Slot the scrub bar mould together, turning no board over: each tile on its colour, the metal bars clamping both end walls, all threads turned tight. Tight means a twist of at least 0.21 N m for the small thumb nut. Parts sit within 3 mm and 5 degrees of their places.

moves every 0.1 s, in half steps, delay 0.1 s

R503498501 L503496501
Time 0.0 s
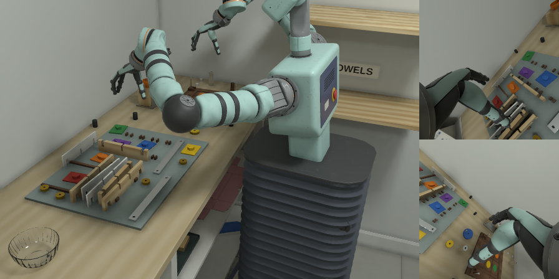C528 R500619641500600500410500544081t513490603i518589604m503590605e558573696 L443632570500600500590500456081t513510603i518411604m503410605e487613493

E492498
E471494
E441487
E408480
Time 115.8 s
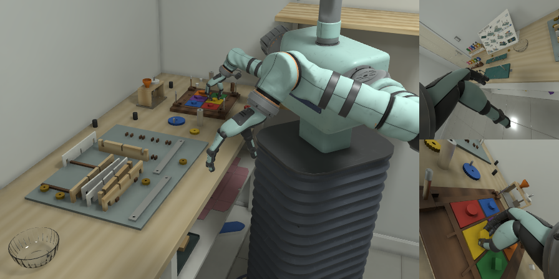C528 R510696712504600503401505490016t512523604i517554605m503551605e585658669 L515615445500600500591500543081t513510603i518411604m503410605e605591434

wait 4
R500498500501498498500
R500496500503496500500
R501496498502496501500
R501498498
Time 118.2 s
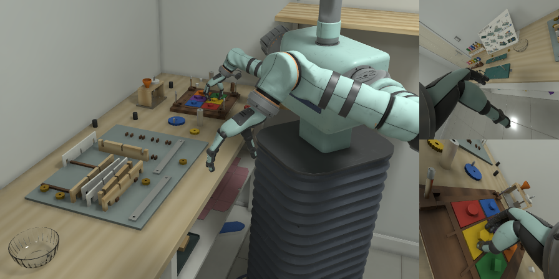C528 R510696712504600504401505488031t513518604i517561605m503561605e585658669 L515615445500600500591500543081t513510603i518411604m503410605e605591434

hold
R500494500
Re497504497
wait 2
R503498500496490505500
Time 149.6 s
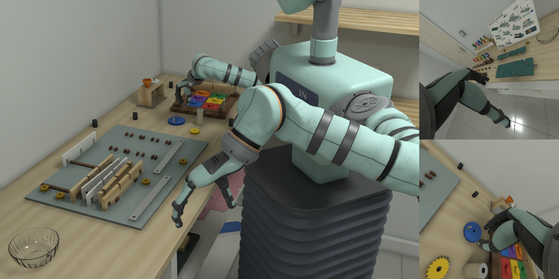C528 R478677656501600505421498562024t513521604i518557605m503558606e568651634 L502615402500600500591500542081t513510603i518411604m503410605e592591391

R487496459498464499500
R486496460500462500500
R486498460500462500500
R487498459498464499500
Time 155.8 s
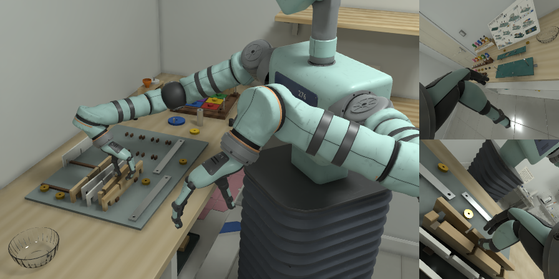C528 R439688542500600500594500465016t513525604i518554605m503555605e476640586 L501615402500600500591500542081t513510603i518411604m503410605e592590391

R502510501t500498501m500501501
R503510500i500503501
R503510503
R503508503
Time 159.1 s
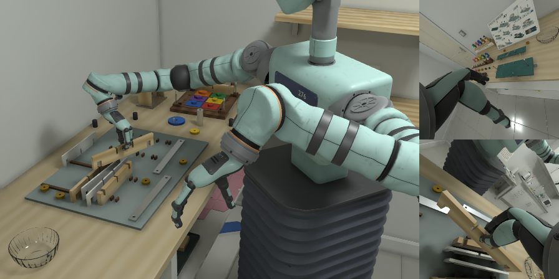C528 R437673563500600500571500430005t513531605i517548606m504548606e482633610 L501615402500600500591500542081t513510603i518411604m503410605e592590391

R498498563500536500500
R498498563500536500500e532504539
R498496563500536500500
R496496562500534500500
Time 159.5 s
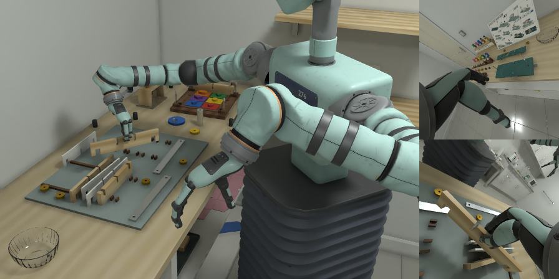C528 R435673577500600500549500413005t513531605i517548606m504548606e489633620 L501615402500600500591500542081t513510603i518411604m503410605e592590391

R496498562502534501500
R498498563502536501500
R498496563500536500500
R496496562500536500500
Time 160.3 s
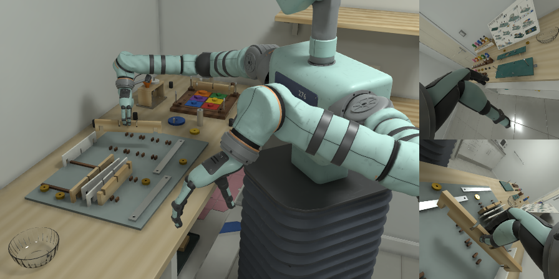C528 R433673607500600499492499400005t513531605i517548606m504548606e505630635 L501615402500600500591500542081t513510603i518411604m503410605e592590391

R498516560500536500500
R499530556500532500500
R501548537502522501500
R500558516
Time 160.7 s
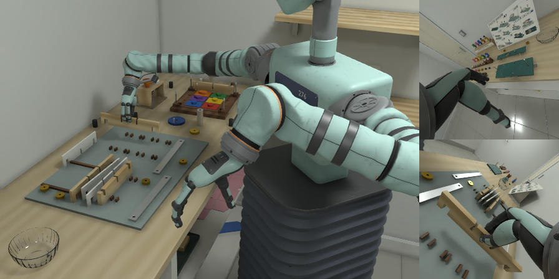C528 R432679619500600499467499406005t513531605i517548606m504548606e509632637 L501615402500600500591500542081t513510603i518411604m503410605e592590391

R500548503
R503528497500500500500
R504512498
hold
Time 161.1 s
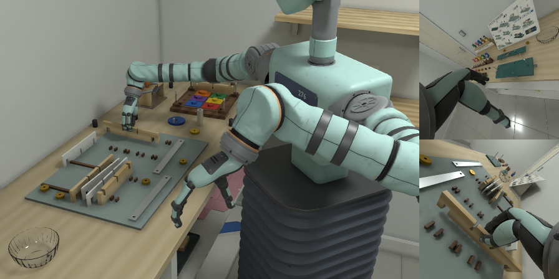C528 R432689620500600499465500406005t513531605i517548606m504548606e509637635 L501615402500600500591500542081t513510603i518411604m503410605e592590391

hold
Rt502514495i500492496m500495498
hold
hold
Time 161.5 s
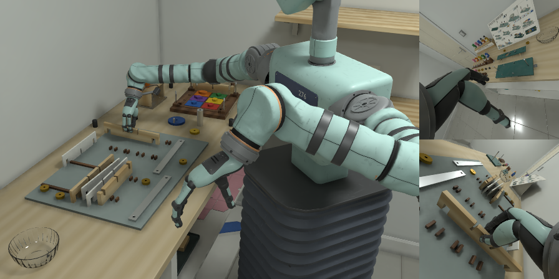C528 R432689620500600500465500406005t513531605i517548605m504548606e509637635 L501615402500600500591500542081t513510603i518411604m503410605e592590391

hold
hold
R504500498497496500500
R504504498496496502500
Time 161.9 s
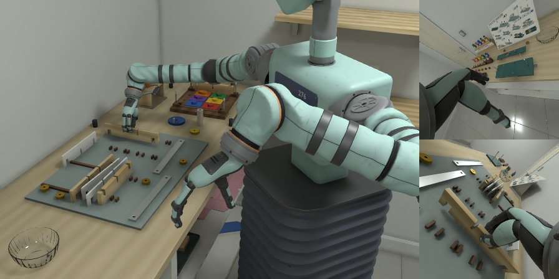C528 R432689620500600499466500406005t514531605i517549605m504548606e508637634 L501615402500600500591500542081t513510603i518411604m503410605e592590391

R503504497
R501504498
R503504500
R503504500
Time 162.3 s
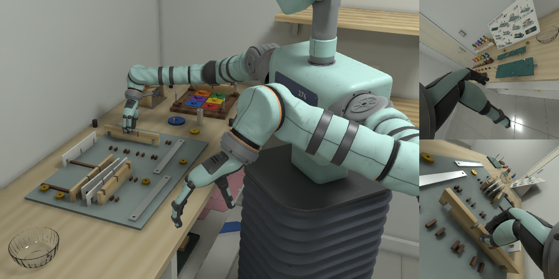C528 R432691620500600498467498406005t514531605i517549605m504548606e508638634 L501615402500600500591500542081t513510603i518411604m503410605e592590391

R503506500
hold
R501498498
hold
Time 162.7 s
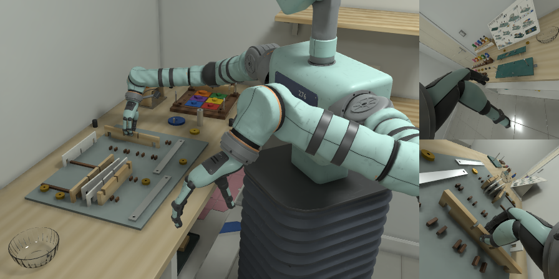C528 R432692620500600498467498406005t514531605i517549605m504548606e508639633 L501615402500600500591500542081t513510603i518411604m503410605e592590391

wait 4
Rt500513495
hold
hold
R503498500
R501498498503500500500
hold
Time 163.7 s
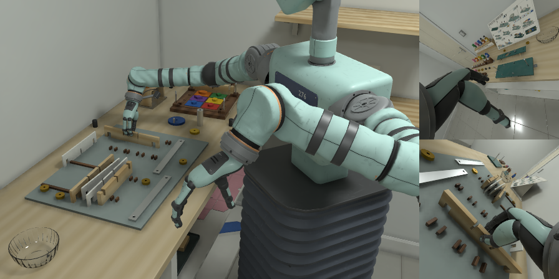C528 R432692620500600498467498406005t513531605i517549605m504548606e508639633 L501615402500600500591500542081t513510603i518411604m503410605e592590391

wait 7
Rt500507498i500496499m500497499
Rt500501500i500499500m500499500
Rt500499500i500501500m500501500
Rt500499500i500502500m500502500
Rt500498500i500502500m500503500
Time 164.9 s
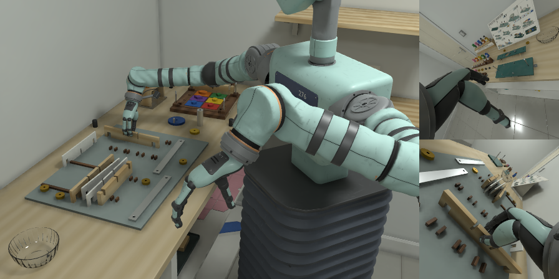C528 R432692620500600499467499406008t513529605i517550605m504550606e508639633 L501615402500600500591500542081t513510603i518411604m503410605e592590391

Rt500497500i500503500m500503500
Rt500493499i500507500m500507499
Ri500506500
Ri500503500
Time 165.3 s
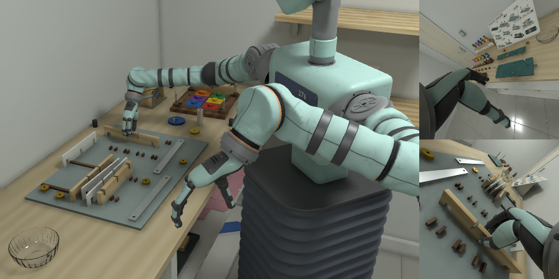C528 R432693620500600499467499406020t513524604i517556605m504556605e508639633 L501615402500600500591500542081t513510603i518411604m503410605e592590391

Rt500498500m500501500
hold
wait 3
R503494500
hold
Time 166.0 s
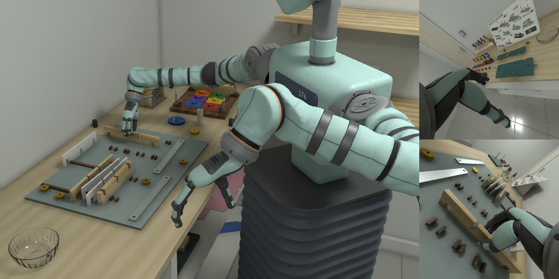C528 R432692620500600499467499406022t513521604i517556605m504557605e508639633 L501615402500600500591500542081t513510603i518411604m503410605e592590391

hold
hold
R503482497i500501500m500501500
R502466494500498500500
R502456478500486500500
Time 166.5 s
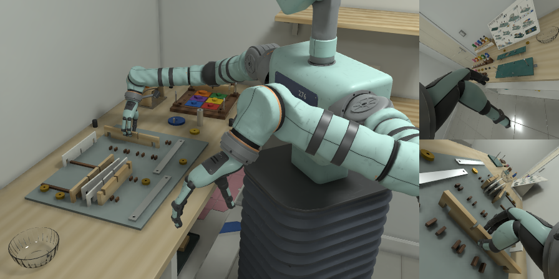C528 R432690620500600499467499406023t513521604i517557605m504557605e508637634 L501615402500600500591500542081t513510603i518411604m503410605e592590391

R502454460500476500500
R500464446500468500500
R501478442500464500500
R502488440500464500500
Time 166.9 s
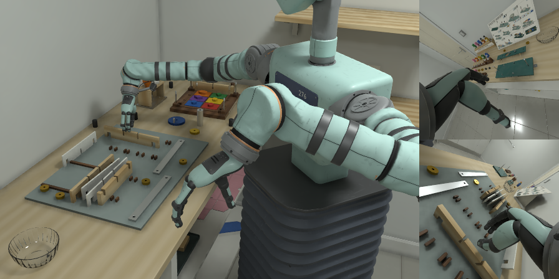C528 R432682610500600500486500401023t513521604i518557605m504558605e503635632 L501615402500600500591500542081t513510603i518411604m503410605e592590391

R502494440500464500500
R502494437499462502500
R502496437499462502500
R502496440500464500500
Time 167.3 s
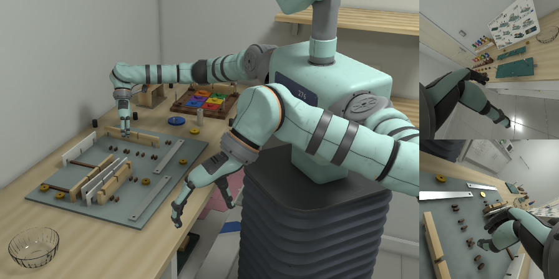C528 R432681598499600500511500401023t513521604i518557605m504558605e498635628 L501615402500600500591500542081t513510603i518411604m503410605e592590391

R502496440500464500500
R502496440500464500500
R502496440500464500500
R501496439500464500500
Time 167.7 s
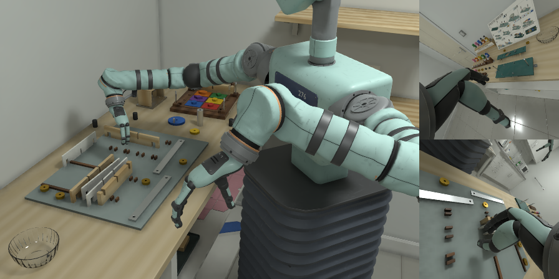C528 R432681583499600500542500409023t513521604i518557605m504558605e489636618 L501615402500600500591500542081t513510603i518411604m503410605e592590391

R501498439500464500500
R501496442500464500500
R502496440500464500500
R502496440500464500500
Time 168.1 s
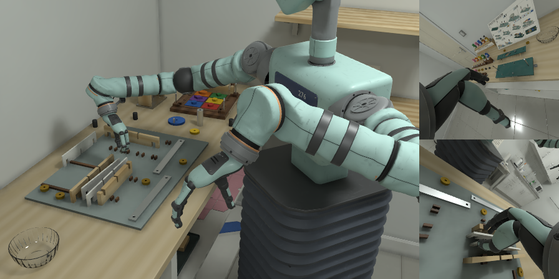C528 R431681570500600500566500425023t513521604i518557605m504558605e482636607 L501615402500600500591500542081t513510603i518411604m503410605e592590391

R502496440500464500500
R502496440500464500500
R502496440500464500500
R503496443500464500500
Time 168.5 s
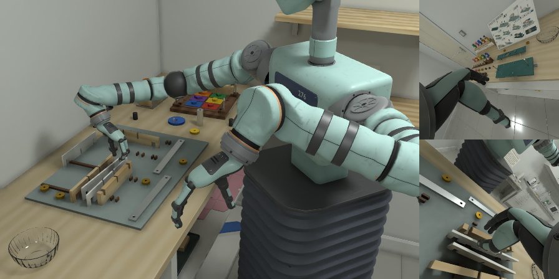C528 R431681556500600500584500446023t513521604i518557605m504558605e475635593 L501615402500600500591500542081t513510603i518411604m503410605e592590391

R502496447499466502500
R502498460499474502500
R501500473500484500500
R503498487500492500500
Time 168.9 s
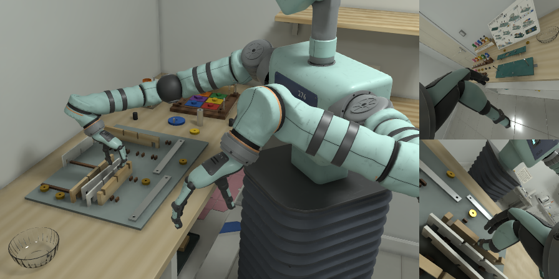C528 R431682546500600500594500465023t513521604i518557605m504558605e473633584 L501615402500600500591500542081t513510603i518411604m503410605e592590391

hold
hold
hold
R502498501
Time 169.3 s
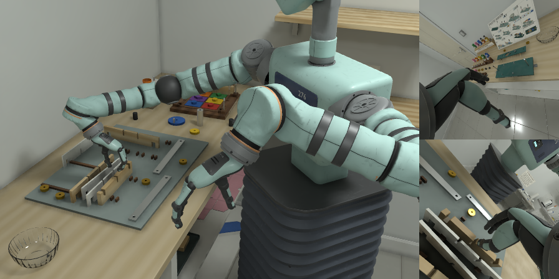C528 R431682545500600500595500469023t513521604i518557605m504558605e472633582 L502615402500600500591500542081t513510603i518411604m503410605e592590391

hold
hold
hold
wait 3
R503498503
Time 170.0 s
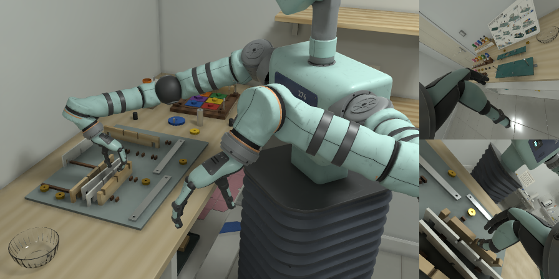C528 R431682545500600500595500468023t513521604i518557605m504558605e472633582 L502615402500600500591500542081t513510603i518411604m503410605e592590391

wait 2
R503512503
R506524502
R504524501
R503518500
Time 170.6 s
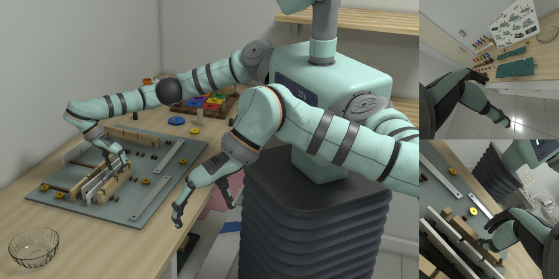C528 R432686545500600500595500469023t513521604i518557605m504558605e473635580 L502615402500600500591500542081t513510603i518411604m503410605e592590391

R503512503
R503510503
R503510500
R503508500
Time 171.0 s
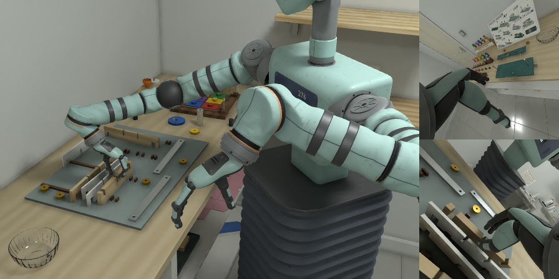C528 R432690545500600500595500469023t513521604i518557605m504558605e474637579 L502615402500600500591500542081t513510603i518411604m503410605e592590391

R502508501
R502508501
R503504503
hold
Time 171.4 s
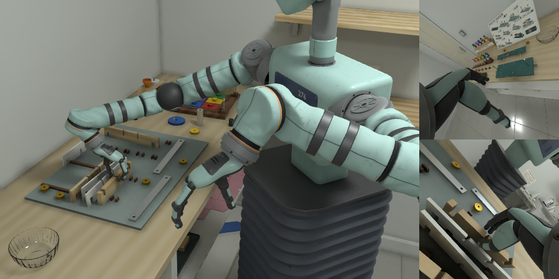C528 R432692545500600500595500468023t513522604i518557605m504558605e474638578 L501615402500600500591500542081t513510603i518411604m503410605e592590391

hold
R502496501t500503500i500498500m500497500
Rt500505500i500496500m500495500
R502496501i500496500m500495500
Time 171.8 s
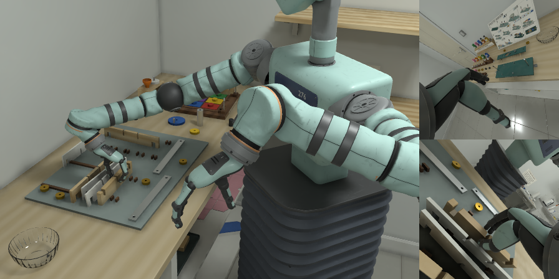C528 R432692545500600500595500468019t513524604i517556605m504555605e474637578 L502615402500600500591500542081t513510603i518411604m503410605e592590391

Rt500504500i500495500m500495500
Rt500504500i500495500m500495500
Rt500504500i500495500m500495500
Rt500499500i500495500m500500499
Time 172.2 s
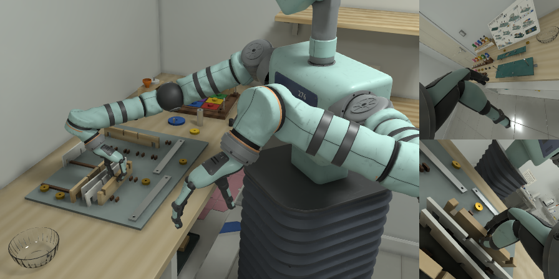C528 R431692545500600500595500468011t513526605i518551605m504550606e474637578 L502615402500600500591500542081t513510603i518411604m503410605e592590391

Rt500504499i500499499m500499499
Rt500509497i500497498m500497498
Rt501515495i500494497m500495498
hold
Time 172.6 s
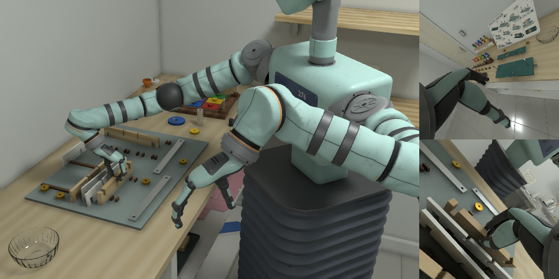C528 R431692545500600500595500468010t513528604i518550605m504550605e474637578 L501615402500600500591500542081t513510603i518411604m503410605e592590391

Rt501512496
hold
Ri499493498
hold
R502494501
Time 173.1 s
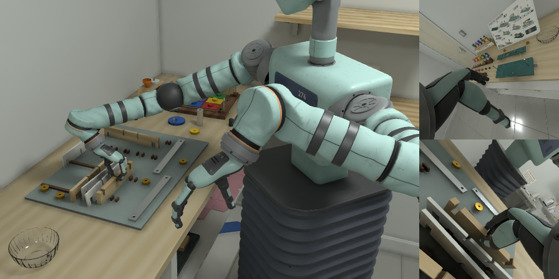C528 R432692545500600500595500468009t513528604i518550605m503550605e474637578 L502615402500600500591500542081t513510603i518411604m503410605e592590391

R502480501
R503460503
R503434503
R503414503500502500500
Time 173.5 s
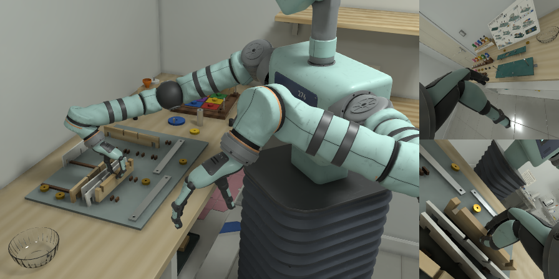C528 R431686545500600500595500468009t513528604i517550605m503550605e473634582 L501615402500600500591500542081t513510603i518411604m503410605e592590391

R507408513500512500500e490448551
R513414526500522500500e497452567
R518436535498532499500
R518460541498536499500
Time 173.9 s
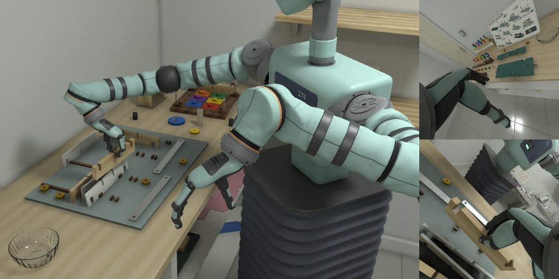C528 R433668548499600500591501458009t513528604i517550605m503550605e473625596 L502615402500600500591500542081t513510603i518411604m503410605e592590391

R519476544498538499500
R519486544500538497500
R518490541500536497500e534510553
R518494541500536500500
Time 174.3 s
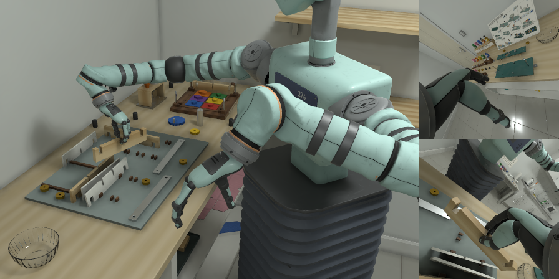C528 R437663558500600500575500434009t513528604i517550605m503550605e479626611 L501615402500600500591500542081t513510603i518411604m503410605e592590391

R520496542500538500500
R520498542500538500500
R518498541500536500500
R518498541498536499500
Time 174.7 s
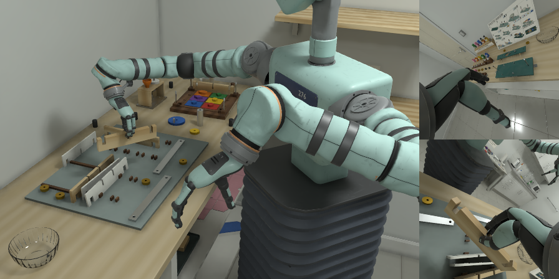C528 R441663567499600501553501415009t513528604i517550605m503550605e489626623 L501615402500600500591500542081t513510603i518411604m503410605e592590391

R518496541498536499500
R518496541500536500500
R520498539500536500500
R521498540500538500500
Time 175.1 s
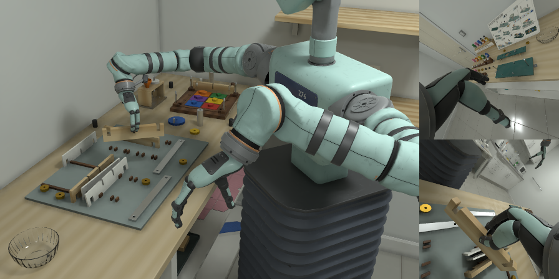C528 R444663576500600500527500404009t513528604i517550605m503550605e500623634 L501615402500600500591500542081t513510603i518411604m503410605e592590391

R520496542500538500500
R518496541500536500500
R518498541501536498500e553494530
R520498539501536498500e553496527
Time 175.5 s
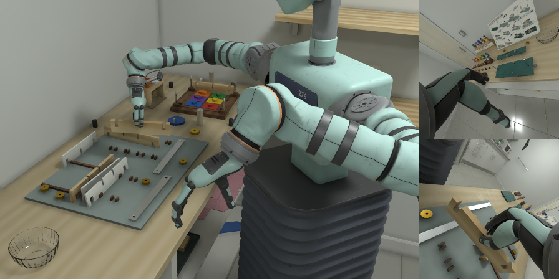C528 R448663585500600500498500400008t513529604i517550605m503549605e512619642 L501615402500600500591500542081t513510603i518411604m503410605e592590391

R520498539500536500500e554492526
R518496541500536500500
R520496542500536500500t500510497i500492497
R521498540500536500500
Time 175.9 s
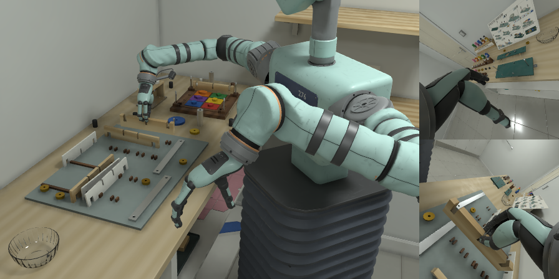C528 R452663594500600500470500405008t513529604i517550605m503549605e524618648 L501615402500600500591500542081t513510603i518411604m503410605e592590391

R520498539500538500500
R518498541500538500500
R518496541501536498500
R520496539501536498500
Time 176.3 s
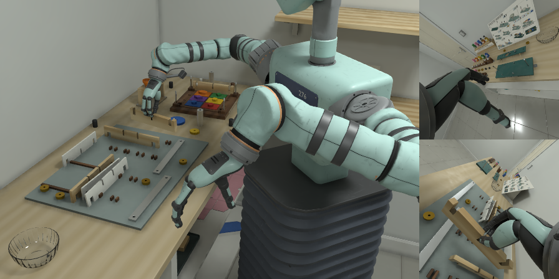C528 R455663602500600500447500415008t513528604i518549605m503549605e533618650 L501615402500600500591500542081t513510603i518411604m503410605e592591391

R520498539500536500500
R520498539500536500500
R520496539502536501500
R518496541502538501500
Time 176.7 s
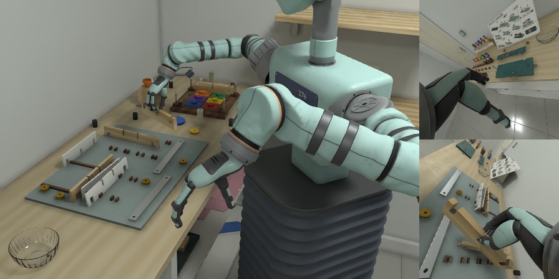C528 R460663612500600500423500436008t513528604i518549605m503549605e546618651 L501615402500600500591500542081t513510603i518411604m503410605e592591391

R518496541500538500500
R520498539500536500500e539514496
R520498539501536498500e536524493
R518496541500538500500e536530491
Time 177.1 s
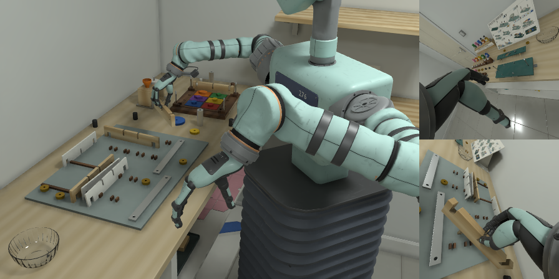C528 R463663621500600500408500461008t513528604i518549605m503549605e555620651 L501615402500600500591500542081t513510603i518411604m503410605e592591391

R520496539500536500500e533522491
R518496538500536500500e529514493
R518498541503536500500e529524490
R518498541503538500500e523528488
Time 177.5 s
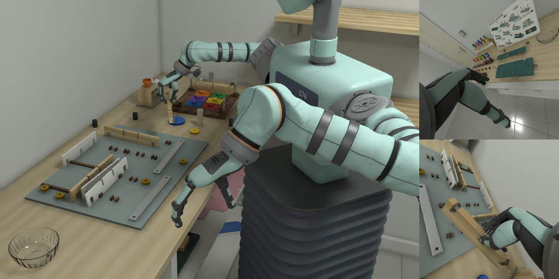C528 R467663630500600500401500488008t513528604i518549605m503549605e562626648 L502615402500600500591500542081t513510603i518411604m503410605e591591391

R517496540500538500500
R518496538500536500500
R520496539500536500500e518506494
R518496541500536500500e513528487
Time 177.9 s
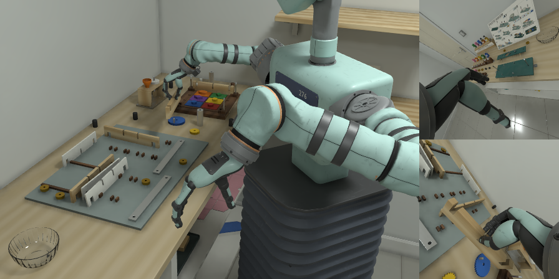C528 R471663639500600500401500517008t513528604i518549605m503549605e567628647 L502615402500600500591500542081t513510603i518411604m503410605e592591391

R518498541501538498500e509526489
R518498541501538498500e511506496
R518496541502536501500
R518496538502536501500
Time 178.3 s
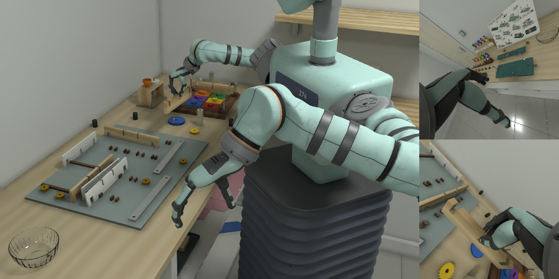C528 R475663649501600499410501545008t513528604i518549605m503549605e569631645 L501615402500600500591500542081t513510603i518411604m503410605e592591391

R518496538501538498500
R518496541501538498500
R518498541500536500500e500508497
R518498541500536500500e496526492
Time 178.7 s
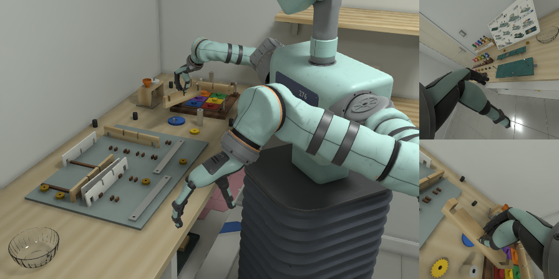C528 R479663658501600500427501568008t513528604i518549605m503549605e569631645 L502615402500600500591500542081t513510603i518411604m503410605e592591391

R518496541500536500500e492522494
R517496540501538498500
R518496538501538498500
R518498538502536501500
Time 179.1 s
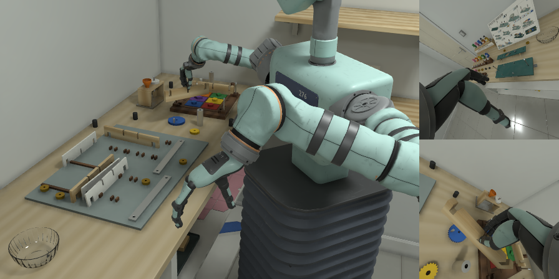C528 R482663667501600499449501586008t513528604i518549605m503549605e567632645 L502615402500600500591500542081t513510603i518411604m503410605e592591391

R520498539502536501500
R518496541501536498500
R517496540501538498500
R517498540500538500500
